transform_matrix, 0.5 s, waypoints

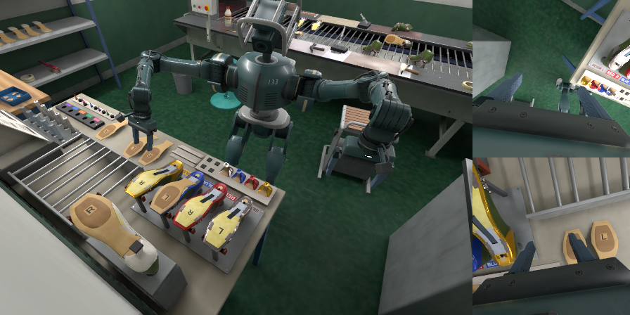R 509 -372 960, 30 -5 -95, -19 -98 -1, 67. L 535 393 1126, 0 0 -100, 0 -100 0, 110. Base. Camera 1029 218 1620, -65 -22 -72, -35 94 3
right matrix: 0.934 -0.194 0.300 0.509 -0.187 -0.981 -0.052 -0.372 0.305 -0.007 -0.952 0.960; gripper: 0.067
left matrix: 1.000 0.001 0.000 0.535 0.001 -1.000 -0.001 0.393 0.000 0.001 -1.000 1.126; gripper: 0.110
base: 0.000 0.000 0.000

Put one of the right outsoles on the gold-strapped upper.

right matrix: 0.941 -0.190 0.279 0.402 -0.183 -0.982 -0.053 -0.535 0.284 -0.001 -0.959 0.926
left matrix: 1.000 0.001 0.000 0.535 0.001 -1.000 -0.001 0.393 0.000 0.001 -1.000 1.127
